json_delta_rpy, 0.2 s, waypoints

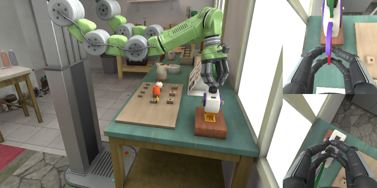R 689 -171 206, 18 -29 -94, -86 -51 0, 0, tips 19 -5 146, 18 8 146, -18 7 144, -18 -5 145. L 682 -6 149, 6 -56 -83, -100 -3 -6, 1, tips 18 8 145, 18 -9 146, -18 -10 146, -18 7 146. Base. Camera 611 -918 490, -27 87 -41, 96 28 -4

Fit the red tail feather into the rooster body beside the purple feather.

{"right": {"position": {"x": -0.7, "y": 0.1, "z": -8.6}, "rotation": {"roll": 0.0, "pitch": 0.5, "yaw": 0.1}, "thumb": {"thumb_x": 0.0, "thumb_y": 2.4, "thumb_z": -1.1}, "index": {"index_x": 0.0, "index_y": -3.1, "index_z": -1.1}, "middle": {"middle_x": 0.0, "middle_y": -2.1, "middle_z": -0.4}, "ring": {"ring_x": 0.0, "ring_y": 0.9, "ring_z": 0.0}}, "left": {"position": {"x": 0.8, "y": -5.5, "z": -2.4}, "rotation": {"roll": 0.1, "pitch": 0.1, "yaw": 0.2}, "grip": 0.00, "thumb": {"thumb_x": 0.1, "thumb_y": -31.7, "thumb_z": -21.6}, "index": {"index_x": 0.0, "index_y": 44.8, "index_z": -36.6}, "middle": {"middle_x": 0.0, "middle_y": 45.6, "middle_z": -36.3}, "ring": {"ring_x": 0.0, "ring_y": -44.9, "ring_z": -36.9}}, "base": {"forward": -0.1, "left": -0.1, "turn_left": 0.0}}
